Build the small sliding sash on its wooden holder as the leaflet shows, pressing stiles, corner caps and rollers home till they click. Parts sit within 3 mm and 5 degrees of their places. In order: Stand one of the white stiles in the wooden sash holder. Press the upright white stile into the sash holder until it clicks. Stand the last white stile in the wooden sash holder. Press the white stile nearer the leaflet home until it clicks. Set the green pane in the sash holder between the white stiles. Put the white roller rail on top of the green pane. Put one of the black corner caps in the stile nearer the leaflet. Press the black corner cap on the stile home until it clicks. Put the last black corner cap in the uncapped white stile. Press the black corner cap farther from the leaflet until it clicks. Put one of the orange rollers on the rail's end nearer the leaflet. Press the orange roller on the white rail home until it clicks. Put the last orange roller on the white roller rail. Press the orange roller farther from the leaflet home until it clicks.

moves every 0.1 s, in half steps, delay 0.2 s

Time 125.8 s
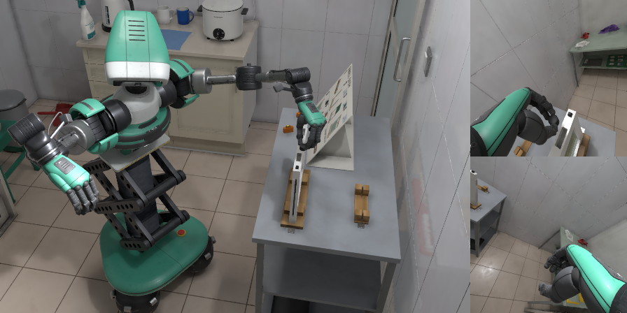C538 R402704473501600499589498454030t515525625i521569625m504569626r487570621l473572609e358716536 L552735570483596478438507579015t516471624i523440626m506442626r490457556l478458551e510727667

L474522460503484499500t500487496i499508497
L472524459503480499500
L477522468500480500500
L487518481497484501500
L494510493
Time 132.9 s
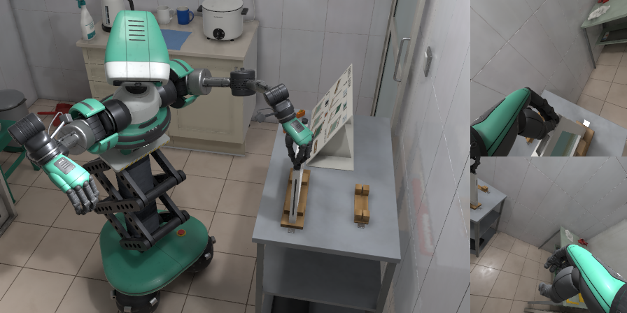C538 R402704473501600499589498454030t515525625i521569625m504569626r487570621l473572609e358716536 L544743560500600499426500567000t515461624i524450625m507449625r490460566l479461560e504724654

L500524500t501494498i499503500m499504499r500500499l500500499
L502528501m499503499r500500497l501500497
L504532502t500496499i500502500m500501500
L504536502r500500497l501500497
L504542502r500499498
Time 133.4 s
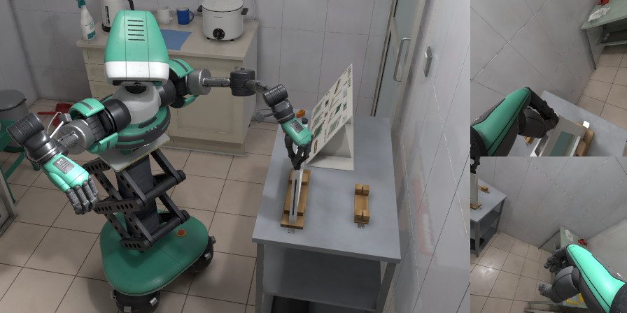C538 R401704474502600499589498454030t515525625i521569625m504569626r487570621l473572609e358716536 L544744560501600498426502568000t515460624i524451625m506451624r490460564l479461557e504725654

L502544501r500499498l500499498
hold
R506502496 L505504498504500502500
hold
hold
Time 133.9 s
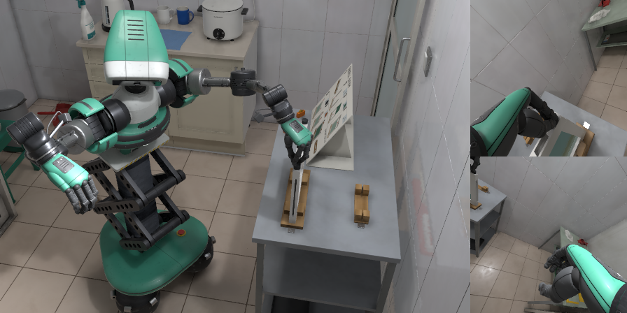C538 R401704474502600499589498454030t515525625i521569625m504569626r487570621l473572609e358716536 L544743560501600498426502567000t515460624i524451625m506451624r490459561l479460555e505725654

hold
Lt501495499
hold
L499510502504500502500
L499514502i499500500
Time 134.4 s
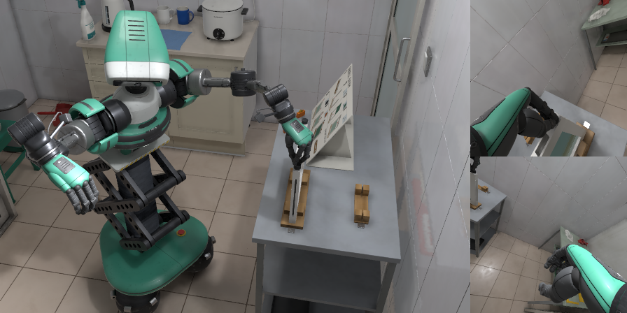C538 R402704473502600499589498454030t515525625i521569625m504569626r487570621l473572609e358716536 L544743560501600498426502568000t515460625i524452625m506450625r490459561l479460555e504725654

L501518503504500502500l500500501
L504524502r500500501
L505528502i500501499
L505532502
L505536502505498502500
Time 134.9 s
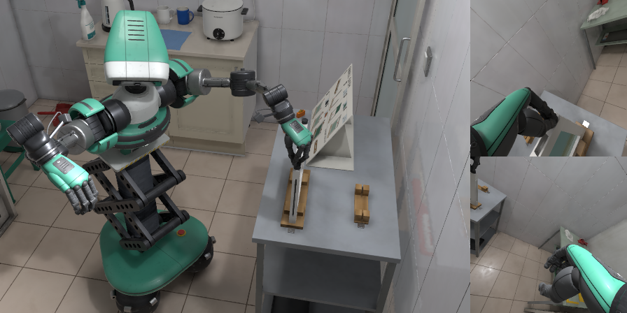C538 R401704473502600499589498454030t515525625i521569625m504569626r487570621l473572609e358716536 L544744560501600499427501568000t515460625i523451625m506451624r490459562l479460556e504725654

L506540501i500499500
L506544501t501496499l500501501
L505550502507500503500t501494498r500500501
L507554503t501491497i500500499m500501500
Lt501488496i499501499m500502500r499500498l501499498
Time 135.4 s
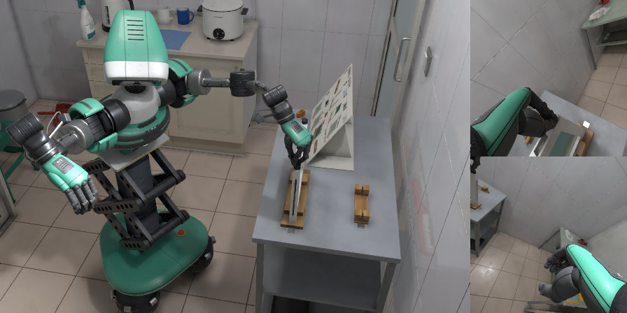C538 R401704474502600499589498454030t515525625i521569625m504569626r487570621l473572609e358716536 L544744559501600498426502567000t515461625i523453624m506452623r490459562l478460556e504726654

Lt502488496i499502499
Lr500500497l501499498
Lr500499497l500499498
Li500499500r500500498
L507540503t501494498i501496501m500496501r499500500
L507522503t501507500i503484502m501484502r500500503l500500502
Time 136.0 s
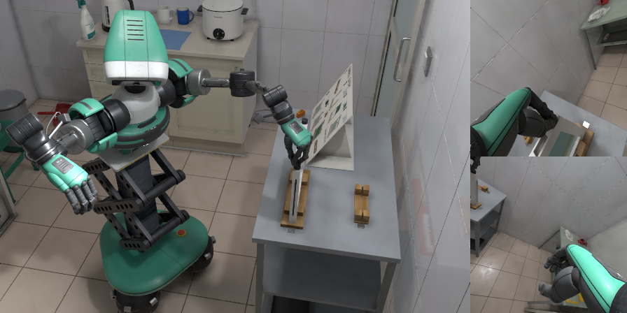C538 R401704474502600499589498454030t515525625i521569625m504569626r487570621l473572609e358716536 L544744559501600498426502568000t514460625i523454624m506453623r490459559l479459553e504726654

L508506501t501519500i501474501m501475502r500501504l501503504
L509490504t501520500i501474501m501477501l501502504
L509470524502502501500t500514500i500475500m500481501r500500502l500501504
L502454549502508501500i500490499m499492500r500500502
L501452580501510503500i500498500m499499500r500500502l500500502e528484570
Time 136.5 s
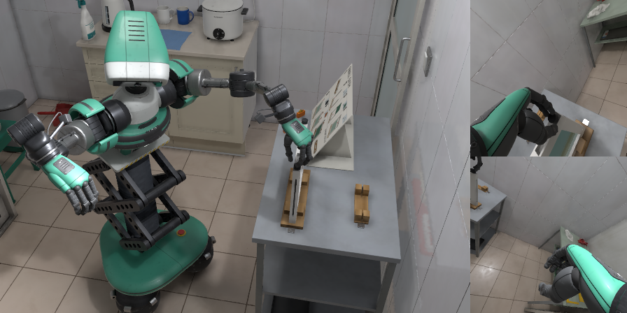C538 R402705473501600499589498454030t515525625i521569625m504569626r487570621l473572609e359716536 L545742560499600501426498567034t515477625i524429626m507428625r490460563l479461557e504724653

L502458597502510505500i500502501r500500502
L507468606504510506500m500502500r500500502
L509476607504510506500
L510482610503508508500m500501500
L511488612505508509500
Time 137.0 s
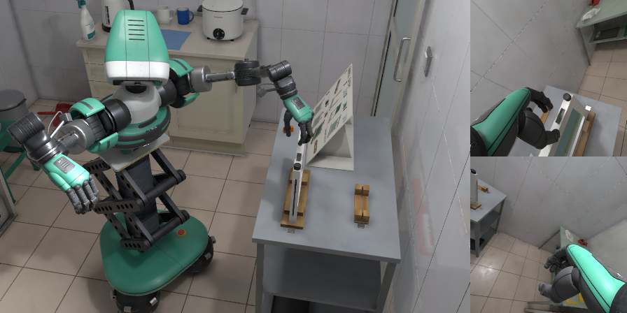C538 R402704474502600499589498454030t515525625i521569625m504569626r487570621l473572609e358716536 L545732583497600503432495574042t515481625i524425626m506424625r490460566l478461560e511723674

L510496614505508509500
L510502614506510507500
L511510612504510506500e499516585
L512518611504510506500e493518589
L512526611502512505500
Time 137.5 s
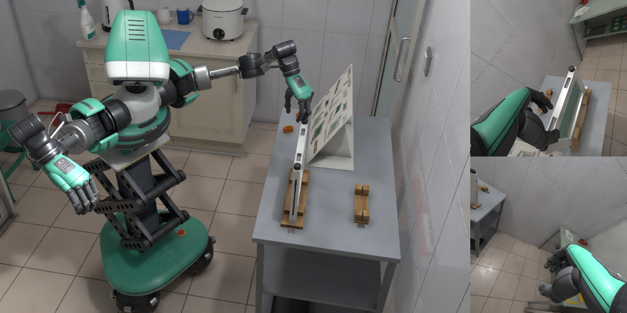C538 R402704473502600499589498454030t515525625i521569625m504569626r487570621l473572609e358716536 L547730610492599506438490578041t515481625i524425626m506425625r490460566l478461560e513727692

L512534609501512503500
L512534604500512500500
L510542603498512499500
L509548601498514499500
L508552598496514498500
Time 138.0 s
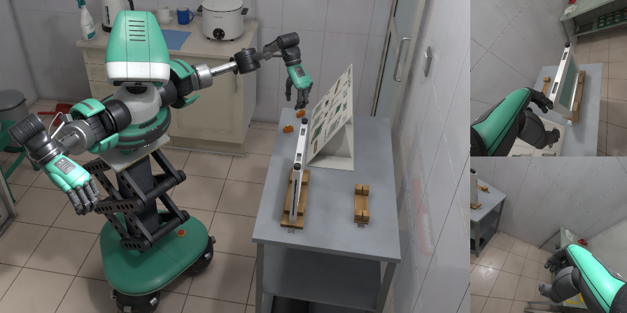C538 R402704473501600499589498454030t515525625i521569625m504569626r487570621l473572609e359716536 L550738641490599508448488584041t515481625i524425626m506425625r490460566l478461560e506735721

L508558594497514497500
L509562592495514496500
L508564589495514496500
L507566587495514496500
L506572584497514497500
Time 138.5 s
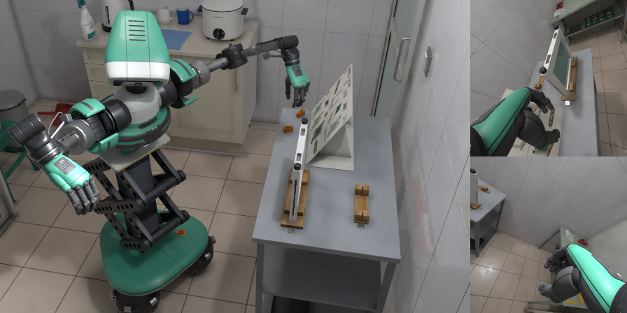C538 R402704473501600499589498454030t515525625i521569625m504569626r487570621l473572609e358716536 L552751664494600506458492590041t515481625i524425626m506425625r490460566l478461560e494738738

L505574581496514498500e450506539
L505576577496512498500
L504578574497512497500
L503582571501510498500
L502582564500510500500
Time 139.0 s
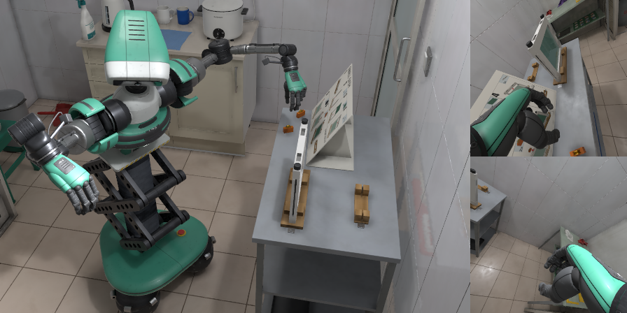C538 R402704473502600499589498454030t515525625i521569625m504569626r487570621l473572609e358716536 L553770686497600502469497595041t515481625i524425626m506425625r490460566l478461560e479739750

L502574549
L500562533
L499538517
L499514506
hold
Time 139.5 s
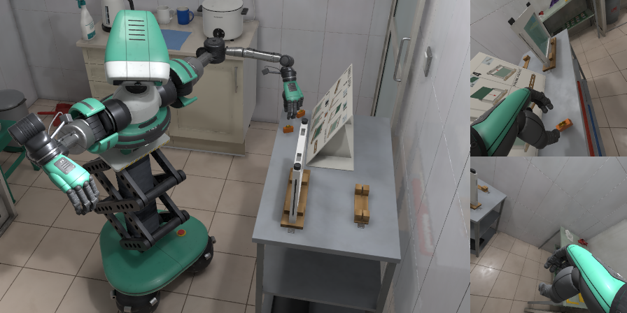C538 R402704473501600499589498454030t515525625i521569625m504569626r487570621l473572609e358716536 L553792702498600502475498597041t515481625i524425626m506425625r490460566l478461560e473739753

hold
hold
L501514498t500498500i500503500m500501500
L503530497499500497500t500494500i500506500m500505500
L503542497i500506500
L503546497498500499500t500495500i500506500m500505500
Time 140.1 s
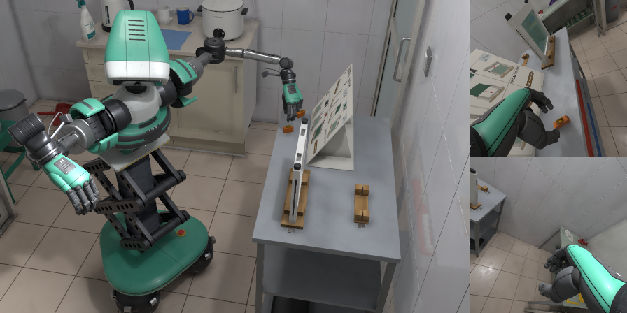C538 R402704473501600499589498454030t515525625i521569625m504569626r487570621l473572609e358716536 L553794702498600502475498597039t515480625i524427626m506426625r490460566l478461560e473740753

L503544499498500499500t500495500i500506500m500505500
L500536500t500495500i500506500m500505500
L499524502t500495500i500506500m500505500
L500514500t500495500i500506500m500505500
Lt500495500i500507500m500505500
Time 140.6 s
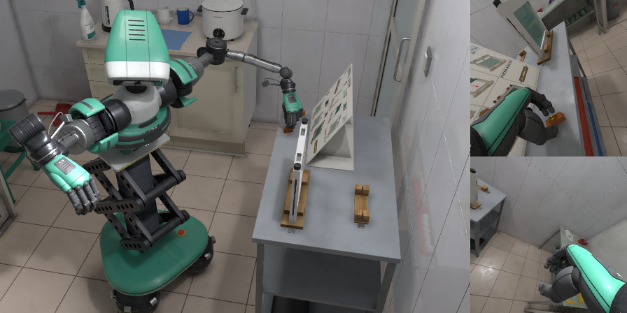C538 R402704473501600499589498454030t515525625i521569625m504569626r487570621l473572609e358716536 L554805701499600500475499597021t515472625i524437626m506434625r490460566l478461560e475740752

L500502500t500495500i500507500m500505500
Lt500499499i500502499m500505500
Lt500497499i499503499m500501500
Lt501490497i499506498m500502498r500500499l501500499
Lt501483495i498509497m500504497r500500497l501500497
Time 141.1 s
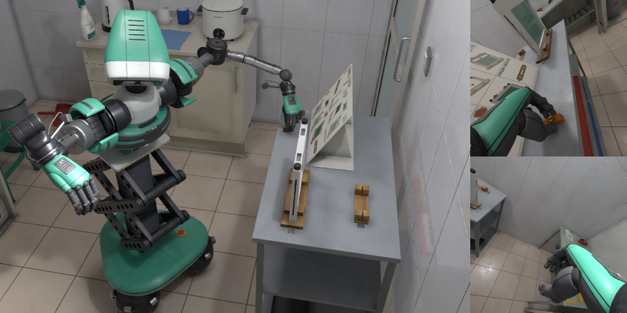C538 R402704473501600499589498454030t515525625i521569625m504569626r487570621l473572609e358716536 L554806701499600500475499597012t515468625i524443626m506441626r490460566l478461560e475740752

Lt502480493i498511496m499507496
Lt502481494m499508497r500500497l501500497
Lr500500497l501499497
hold
L500496500r500500497l500500498
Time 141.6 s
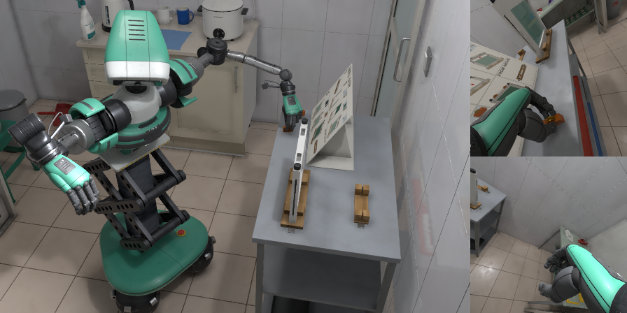C538 R402704473501600499589498454030t515525625i521569625m504569626r487570621l473572609e358716536 L554807701499600500475499597009t515466624i525444626m506441625r490460562l479461556e475740752

L498476499i497511496l500500498e494508504
L498454495500498500500r500499497l500500498e489504506
L501430478500492500500
L499414462500486500500
L502408448500484500500t503482494r500499498l500499499
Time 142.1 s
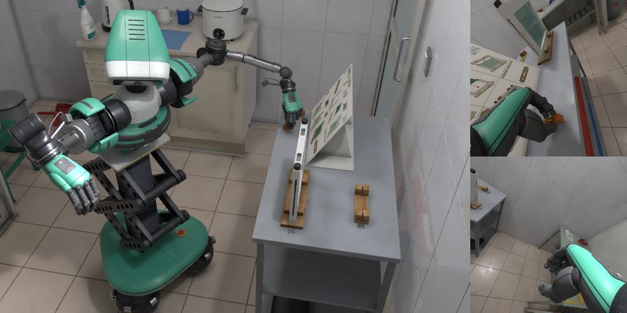C538 R402704473501600499589498454030t515525625i521569625m504569626r487570621l473572609e358716536 L554800700499600501474499597009t515466624i524444626m506441625r490459558l479460553e474740753

L502414442500484500500
L503418435500484500500
L503418431500484500500r499498499l500499499
L502420428502484501500
L504422427503484499500
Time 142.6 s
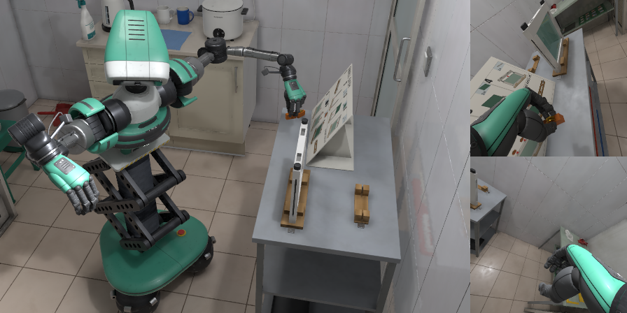C538 R402704473501600499589498454030t515525625i521569625m504569626r487570621l473572609e358716536 L555777685500600501460499592009t515466624i524443626m506441625r490458556l478459551e478738750

L505424426501482498500
L504424423500482500500
L504426423500482500500
L503426420500480500500
L504430418501478498500
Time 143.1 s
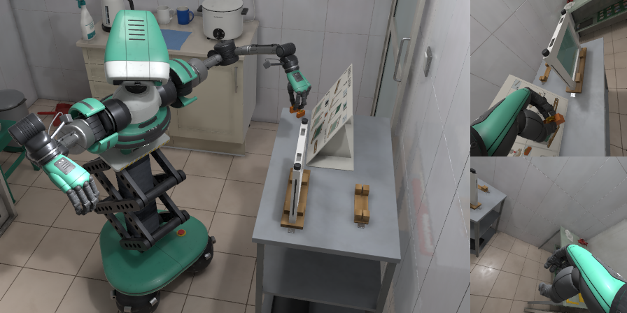C538 R402704473501600499589498454030t515525625i521569625m504569626r487570621l473572609e358716536 L556756666500600502446498584009t515466624i524443626m506441625r490457556l478458551e492738740

L502432418501476498500
L501436415500472500500
L500438412498470499500e545476415
L501446410497468497500e536470415
L498454411497464497500
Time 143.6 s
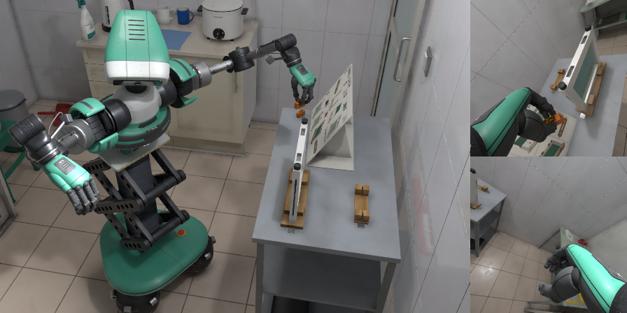C538 R402704473501600499589498454030t515525625i521569625m504569626r487570621l473572609e358716536 L557738644499600502429498570009t515466624i524443626m506441625r490457556l478458551e507735719

L495468408498462499500
L492482406496460498500
L490510414497462497500
L491534428499464497500
L493550453499472497500
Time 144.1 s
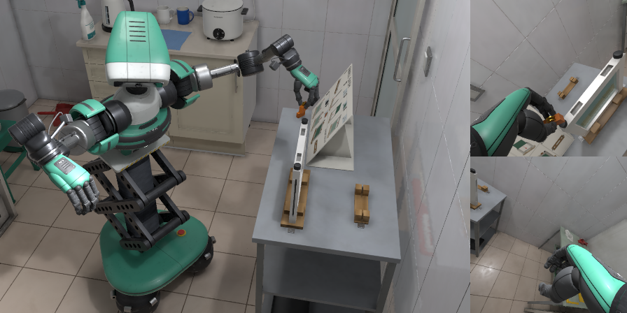C538 R402704473501600499589498454030t515525625i521569625m504569626r487570621l473572609e359716536 L557730619501600500409501542009t515466624i524443626m506441625r490457556l478458551e513729696

L495552476498482499500
L498532495
L499510502
hold
hold
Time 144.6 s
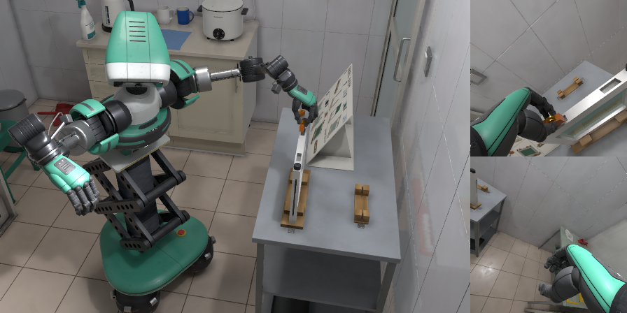C538 R402705473501600499589498454030t515525625i521569625m504569626r487570621l473572609e359716536 L556740610502600500403502525009t515466624i524443626m506441625r490457556l478458551e514731691

L498502499495486491500
L498504499489474486500
L498508499490476489500
L498510499494484493500e499498502
hold
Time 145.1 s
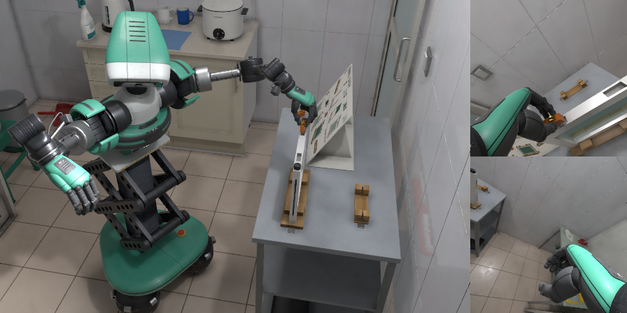C538 R402705473501600499589498454030t515525625i521569625m504569626r487570621l473572609e359716536 L556741610508600495401509514009t515466624i524443626m506441625r490457556l478458551e514732692

hold
hold
hold
hold
hold
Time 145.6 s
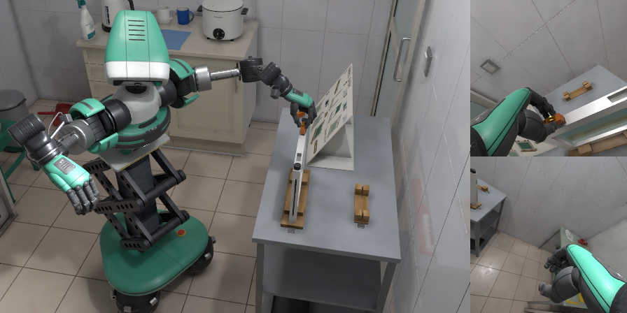C538 R402705473501600499589498454030t515525625i521569625m504569626r487570621l473572609e358716536 L556742610511599494401511509009t515466624i524443626m506441625r490457556l478458551e513732692

L499498502498500499500
L499500502495500498500
L498500504493500497500
L498498504490502498500
L498500504
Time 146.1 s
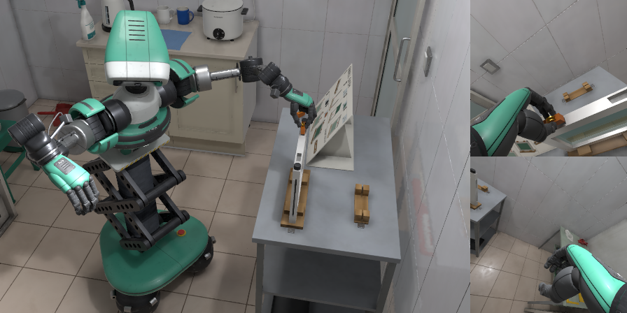C538 R402705473501600499589498454030t515525625i521569625m504569626r487570621l473572609e358716536 L556742610512599491401513509009t515466624i524443626m506441625r490457556l478458551e513733694

L499508502
L500512500
L500512500
L500508500
hold
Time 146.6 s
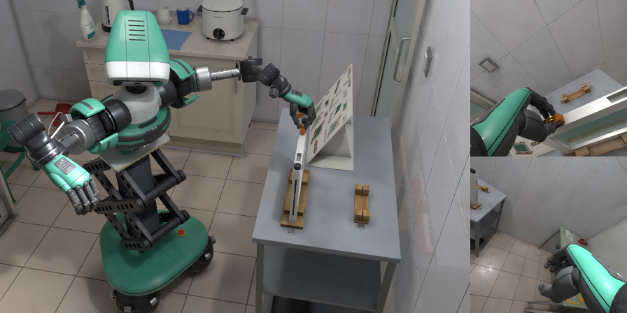C538 R402705473501600499589498454030t515525625i521569625m504569626r487570621l473572609e358716536 L556744610512599488401513509009t515466624i524443626m506441625r490457556l478458551e513734696

hold
L500502500t502484495m500507497
Lt501493498i499505499m500503499
L500502500t500501500i500499500m500499500
hold
L499494502t500501500i500498500m500498500
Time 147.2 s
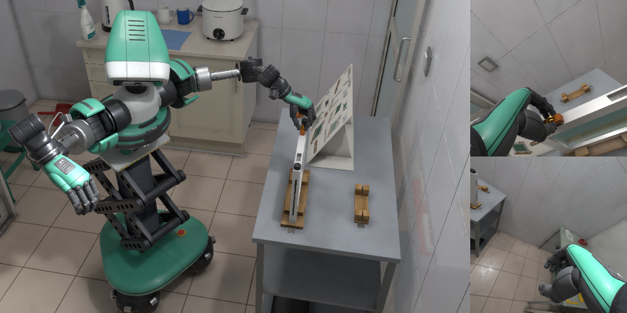C538 R402704473501600499589498454030t515525625i521569625m504569626r487570621l473572609e358716536 L556745610512599488401513509010t515467625i524443626m506441625r490457556l478458551e513734697

L499486502t500502500i500498500m500498500
L498472499t500504500i500496500m500496500
L498464499502500501500i500493499m500496500r500502504l500501504
L502476496512500512500t501501500i500495499m500498500l500501503
L504498495524500524500r500502507l501502505
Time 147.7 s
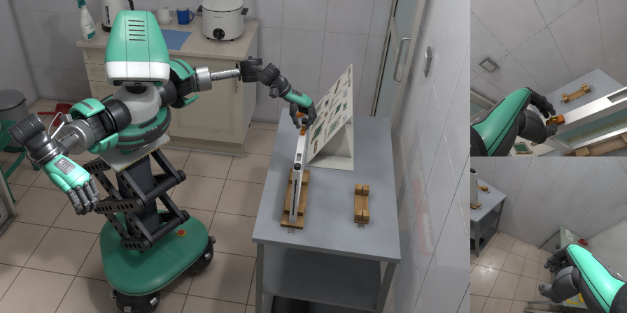C538 R402704473501600499589498454030t515525625i521569625m504569626r487570621l473572609e358716536 L556742610512599488401513509017t514470625i524440626m506438625r490457556l478458551e513733696

L502506495520502520500r500500504l500500503
Lr500500504l500500503
hold
Lr500500502l501500502
hold
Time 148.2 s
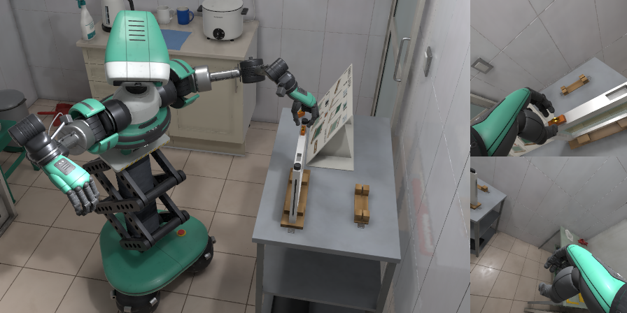C538 R402705473501600499589498454030t515525625i521569625m504569626r487570621l473572609e358716536 L556740610500600500401500511021t515471625i524435625m506435625r490459563l478460557e513730687

Lr500501501
Lt500494500i500505500m500505500r500501501l501501501
L500500500
L500502500t500494500i500505500m500505500l500501501
Lt500494500i500505500m500505500
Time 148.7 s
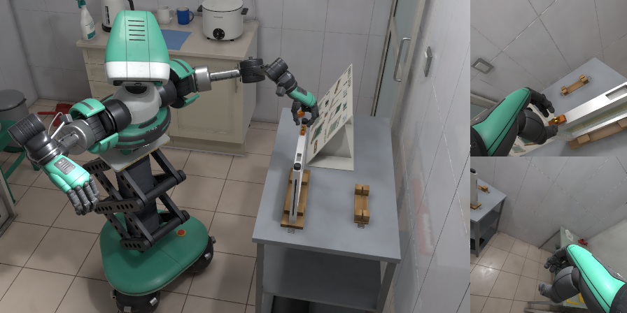C538 R402705473501600499589498454030t515525625i521569625m504569626r487570621l473572609e358716536 L556740610500600500401500511016t515468625i524438625m506438625r490460566l479461559e513730687

L500502500t500495500i500505500m500505500
L499502502t500494500i500506500m500505500
L499502502t500495500i500506500m500505500
L500502500t500497499i499502499m500501499
L500504500t500493498i499503499m500503499r500500499l501500499
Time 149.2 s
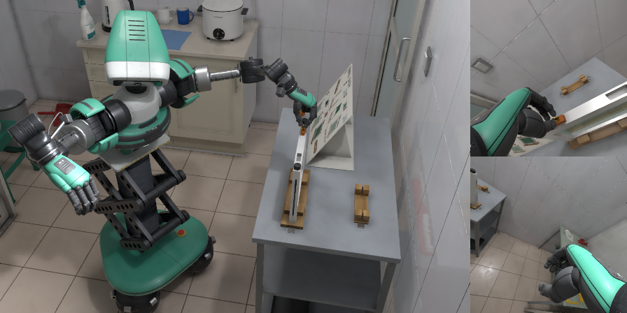C538 R402705473501600499589498454030t515525625i521569625m504569626r487570621l473572609e358716536 L556741610500600500401500511001t515461625i524445626m506445625r490460566l478461560e513730688

L500508500t501487495i498505497m500505497r500500497l501500497
L499510502t502482493i498508497m499508496
L499512502t501492497i499504498m500504498r500500497l501499497
L502514501t500498499i500502500m500501500r500500497l501499497
L502518501t500496498i499503499m500502499
